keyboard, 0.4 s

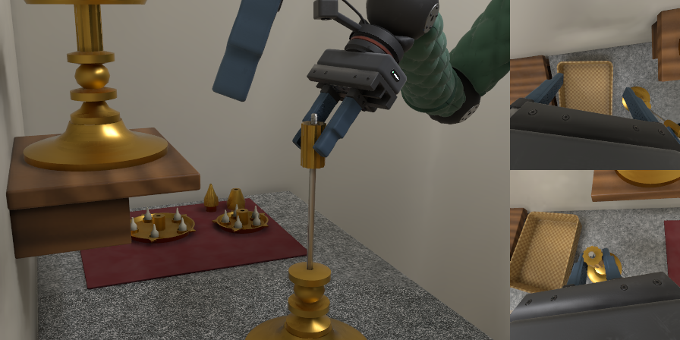R 71 157 677, -55 74 -39, -58 0 82, 28. L -13 50 410, -33 93 -13, -2 13 99, 110. Base. Camera 1205, 0 27 96, 100 0 0

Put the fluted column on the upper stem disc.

R> f89 x27
